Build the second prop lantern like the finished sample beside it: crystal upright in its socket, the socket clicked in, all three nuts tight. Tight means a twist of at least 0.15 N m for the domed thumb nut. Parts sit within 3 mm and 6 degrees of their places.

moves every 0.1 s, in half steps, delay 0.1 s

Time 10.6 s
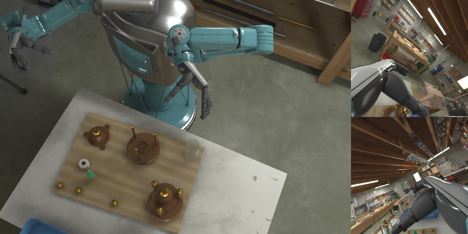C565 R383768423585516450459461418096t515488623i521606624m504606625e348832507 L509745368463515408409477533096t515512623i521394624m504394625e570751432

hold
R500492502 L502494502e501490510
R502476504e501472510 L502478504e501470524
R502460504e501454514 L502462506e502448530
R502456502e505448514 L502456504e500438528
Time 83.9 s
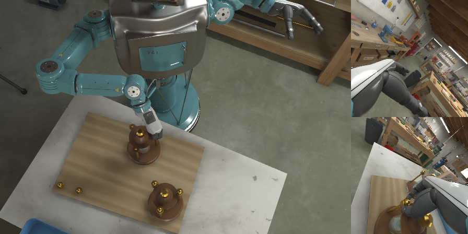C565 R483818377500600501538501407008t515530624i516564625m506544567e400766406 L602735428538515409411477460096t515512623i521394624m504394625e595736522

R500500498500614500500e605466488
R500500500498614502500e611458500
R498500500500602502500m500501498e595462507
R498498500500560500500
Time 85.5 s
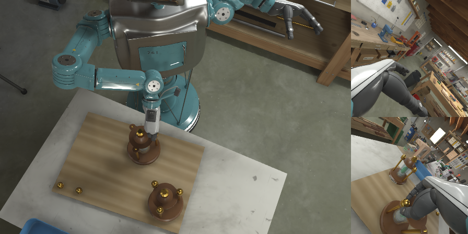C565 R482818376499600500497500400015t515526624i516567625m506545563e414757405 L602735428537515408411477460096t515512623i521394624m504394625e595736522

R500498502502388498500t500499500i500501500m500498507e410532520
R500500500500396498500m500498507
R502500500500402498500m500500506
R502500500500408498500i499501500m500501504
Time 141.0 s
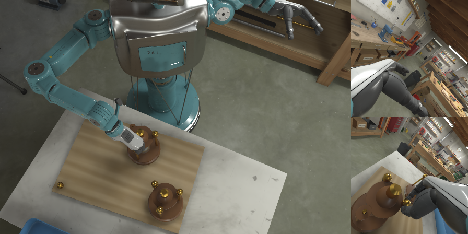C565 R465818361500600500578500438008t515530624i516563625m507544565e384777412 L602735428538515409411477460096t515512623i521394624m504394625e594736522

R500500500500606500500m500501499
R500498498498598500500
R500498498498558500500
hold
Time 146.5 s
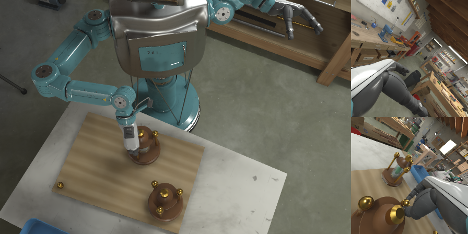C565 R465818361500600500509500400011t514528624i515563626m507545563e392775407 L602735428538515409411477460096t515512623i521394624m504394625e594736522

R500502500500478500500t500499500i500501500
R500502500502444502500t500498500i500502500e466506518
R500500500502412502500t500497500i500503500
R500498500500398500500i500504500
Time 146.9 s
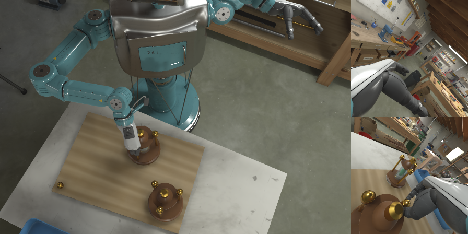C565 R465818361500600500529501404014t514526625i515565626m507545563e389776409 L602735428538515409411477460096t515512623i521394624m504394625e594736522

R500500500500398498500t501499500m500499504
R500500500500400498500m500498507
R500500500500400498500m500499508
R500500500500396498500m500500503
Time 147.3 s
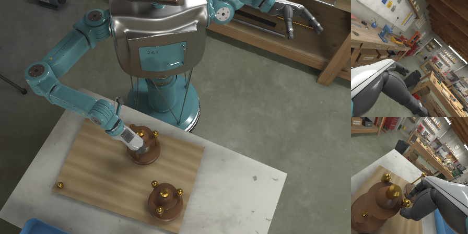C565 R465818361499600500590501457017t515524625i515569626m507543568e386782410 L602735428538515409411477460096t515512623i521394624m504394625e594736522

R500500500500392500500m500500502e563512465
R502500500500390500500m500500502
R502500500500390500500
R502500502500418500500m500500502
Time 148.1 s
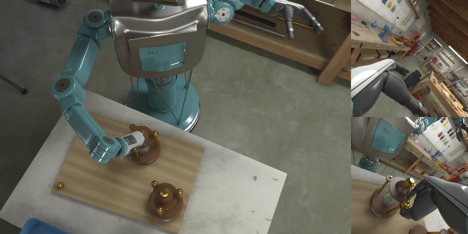C565 R465818362500600501582499558017t515524625i515570626m507543573e408784400 L602735428538515409411477460096t515512623i521394624m504394625e594736522

Rt500506500i500493500
Ri500493500
Rt500505500i500492500
Rt500501500i500496499
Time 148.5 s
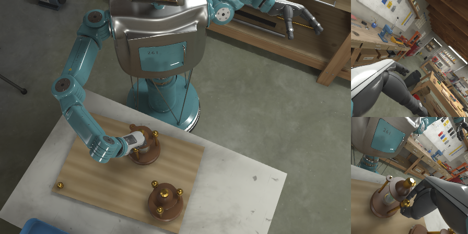C565 R465818362500600500582500558010t515528625i515564626m507544575e408783400 L602735428538515409411477460096t515512623i521394624m504394625e594736522

Rt501506498i501492497m500500499
Rt501511497i502488496m500500497
Rt501514496i502485495
Rm500500497
R500500498500530500500m500500497e467498510
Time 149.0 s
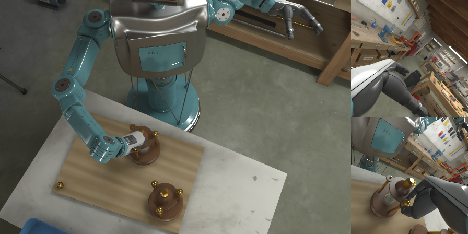C565 R465818362500600500582500558008t515530624i515562626m507544572e408783400 L602735428538515409411477460096t515512623i521394624m504394625e594736522

R500500498498574500500m500500497
R498500498498604500500m500500497
R498500498500614498500e406490543
R498500498500612498500m500500497
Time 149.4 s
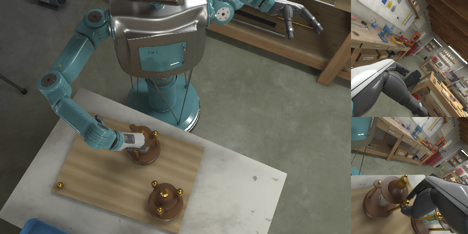C565 R465818361499600500600501506008t515530624i515562626m507544568e396784405 L602735428538515409411477460096t515512623i521394624m504394625e594736522

R498500498500606498500
R498500498500600498500m500500497
R498500498500600498500
R498500500500600500500m500500497e511488495
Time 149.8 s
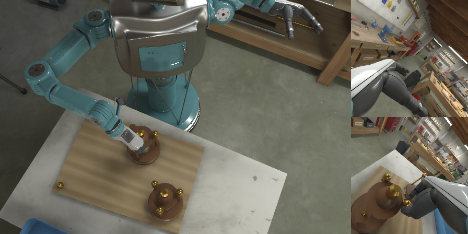C565 R465818361499600501576501435009t515530624i515562626m507544565e384779411 L602735428538515409411477460096t515512623i521394624m504394625e594736522

R498500500500606500500
R498500498498604500500
R500498498498568500500
R500498500498526500500
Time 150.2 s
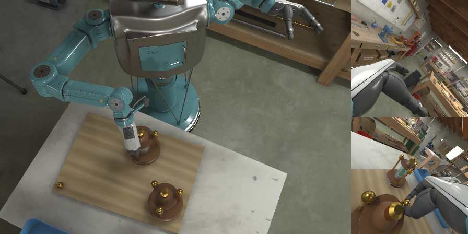C565 R465818361500600500511500401009t515529624i515562626m507544563e392776407 L602735428538515409411477460096t515512623i521394624m504394625e594735522

hold
hold
R498500500t501510497i501490497m500501500
R498500500500498500500t500503499i500497499
R498500500500492500500t500499500i500501500m500499500
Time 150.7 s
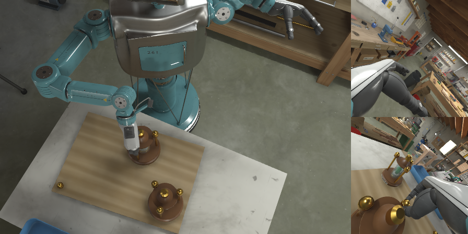C565 R465818361500600499509499400010t515529624i515562626m507545563e392776407 L602735428538515409411477460096t515512623i521394624m504394625e594735522

R498500500502480500500t500499500i500501500m500499500
R500500500502444500500t500498500i500502500
R500502500500410500500t500498500i500502500
R500500500500398498500t500496500i500505500m500500502
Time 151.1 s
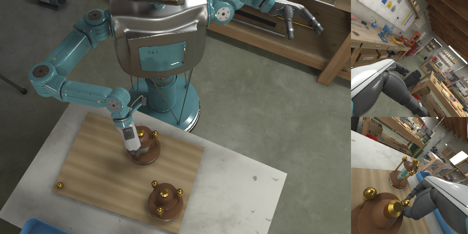C565 R465818361499600500546501411013t515526624i515565626m507544563e386778410 L602735428538515409411477460096t515512623i521394624m504394625e594735522

R500500500500398498500t500497500i500505499m500500504
R502500500500398498500t500499500m499500507e504516496
R502500500500400500500i500501500m499500506
R502498500500398500500m499500506
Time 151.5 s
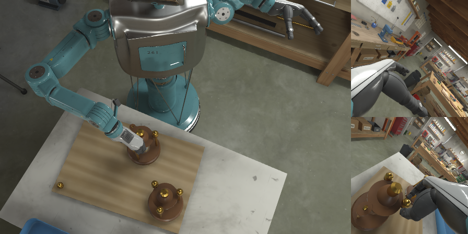C565 R465818361500600500590501457018t515524624i515570625m507544568e385781411 L602735428538515409411477460096t515512623i521394624m504394625e594736522

R500500502500392500500i500499500m500500502
R500500502500390498500m500500502
R500500500500390500500i500499500m500500502e600494461
R502500502500418500500
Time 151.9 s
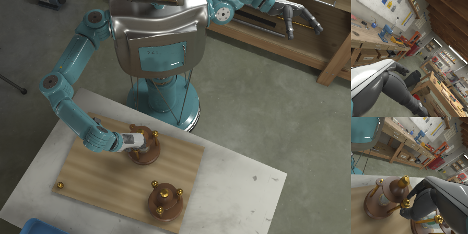C565 R465818361501600500594499533017t515524624i515569625m506543572e397785404 L602735428538515409411477460096t515512623i521394624m504394625e594736522

R502500502500460500500m500500502
hold
hold
Ri500499500
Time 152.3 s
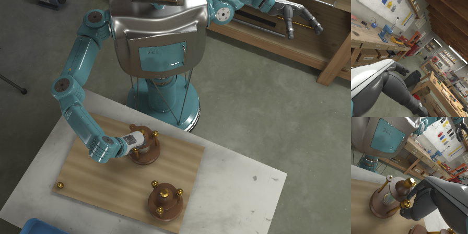C565 R465818362501600500582499558017t515524624i515569625m506543574e408784400 L602735428538515409411477460096t515512623i521394624m504394625e594736522

Rt500505500i500495500
hold
Rt500505500i500494500
Rt501500500i500494500
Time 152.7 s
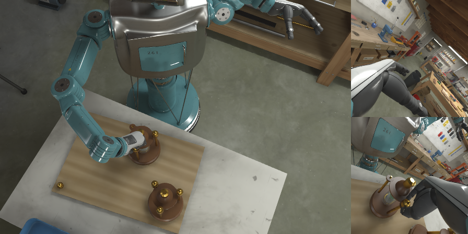C565 R465818362501600500582499558011t515528625i515565626m506543574e408784400 L602735428538515409411477460096t515512623i521394624m504394625e594736522

Rt500502499i500497499
Rt501508498i501493498m500500498
Rt501513496i502489496m500500497
Rt501512497m500500497
R500500500500530502500t501512497m500500497
R500500498500574502500i501489497m500500497
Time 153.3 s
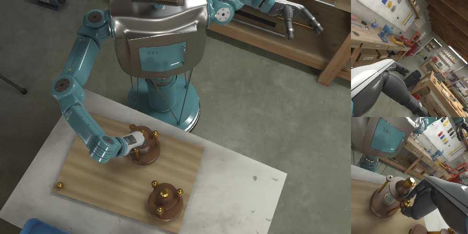C565 R465818361500600500583500556009t515529624i516563625m506543571e406784401 L602735428538515409411477460096t515512623i521394624m504394625e594736522

R498498498500604500500m500500497e400500539
R498500498500612498500t501513496i501488496m500500497
R500500498500610498500t501512497i502487496m500500497
R500500498500606498500m500500497
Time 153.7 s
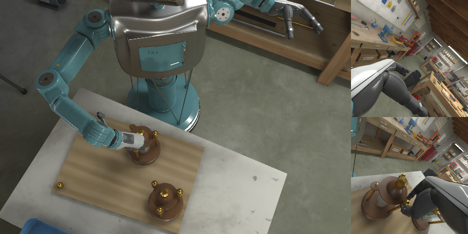C565 R465818361499600500599501485009t515530624i515563625m506544568e388783409 L602735428538515409411477460096t515512623i521394624m504394625e594736522

R498500498500602500500m500500497
R498500500500598500500
R500500500500600500500m500501498
R500500498500606500500
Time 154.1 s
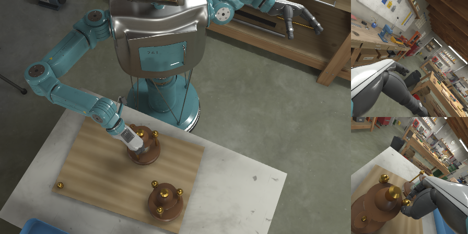C565 R465818361499600500570501429009t515530624i516563625m507544565e384779411 L602735428538515409411477460096t515512623i521394624m504394625e594736522

R498498498498604498500
R498498498498568498500
hold
R500498498500504500500
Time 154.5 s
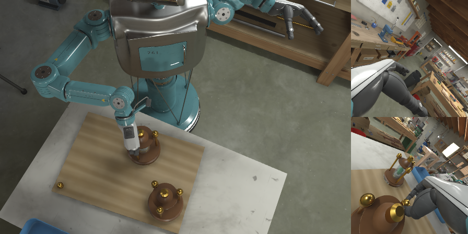C565 R465818361500600500510500400009t515529624i516563625m507545563e392776407 L602735428538515409411477460096t515512623i521394624m504394625e594736522

hold
Rt501510497i501491497
Rt500504499i500497499
R500500500500498500500t500499500i500501500
R500500500500492500500t500499500i500502500
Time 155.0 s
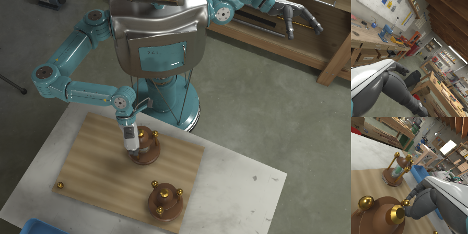C565 R465818361500600500509500400011t515528624i515563625m507545563e392776407 L602735428538515409411477460096t515512623i521394624m504394625e594736522

R500500500500480500500t500499500i500502500
R500500500502444500500t500498500i500502500
R500502500502410500500t500497500i500503500
R500502500500398500500t500498500m500500502
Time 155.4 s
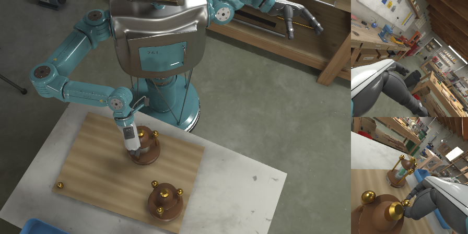C565 R465818361500600500529500404013t515526624i516565625m507545563e389777409 L602735428538515409411477460096t515512623i521394624m504394625e594736522

R500500500500398498500i500502500m500499506
R500498500500400498500m500498507
R500500500500400498500m500499507
R502500500500396500500m500500505
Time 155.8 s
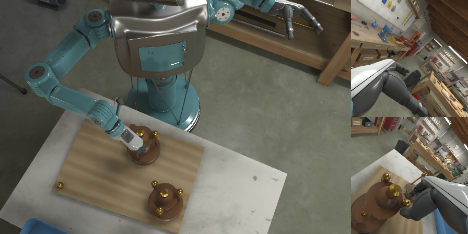C565 R465818361500600500590501457016t515525624i516568625m507543570e386784410 L602735428538515409411477460096t515512623i521394624m504394625e594736522

R502500500500392500500m500500502
R502500502500390500500m500501502e582502463
R500502502500390500500
R500500502500418500500
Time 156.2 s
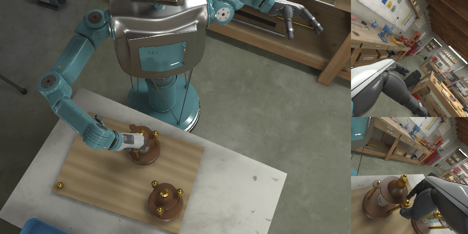C565 R465818361500600500594500533016t515524624i516568625m507543573e403785402 L602735428538515409411477460096t515512623i521394624m504394625e594736522

R500500502500460500500
hold
hold
Rt500501500
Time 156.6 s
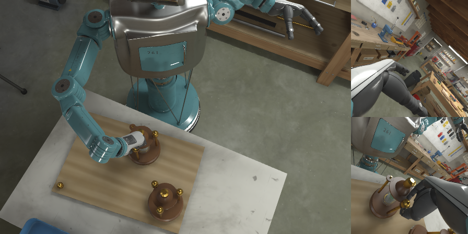C565 R465818362501600500581499558016t515524624i516568625m507544574e408785400 L602735428538515409411477460096t515512623i521394624m504394625e594736522

R502500500t500505500i500496500
hold
Rt500505500i500496500
Rt500499500i500496500
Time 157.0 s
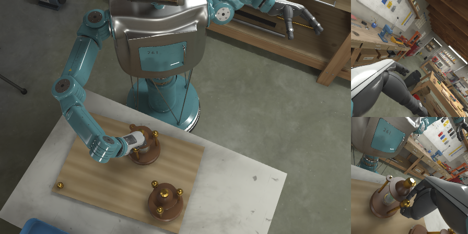C565 R465818362500600500582500558012t515528625i516565625m507544574e408784400 L602735428538515409411477460096t515512623i521394624m504394625e594736522

Rt500503499i500498499
Rt501508498i501494498m500500498
Rt501514497i501490497m500500497
Rt501514496i501489497m500500497
R500500500500530500500i502488497m500500497
R500500498500574502500m500500497e424506525
